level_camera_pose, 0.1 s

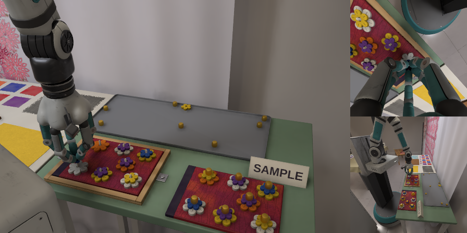R -232 430 550, 0 100 0, -88 0 48, 12, tips 0 -13 146, 14 -5 147, 9 12 146, -9 12 146, -14 -5 146. Base. Camera 491, -2 53 85, 100 3 0
R442608388500600500412500548012t500500500i500500500m500500500r500500500l500500500 B500500500

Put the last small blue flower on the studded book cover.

R442608387500600500412500548000t500502498i494502497m497496497r504495497l506502497
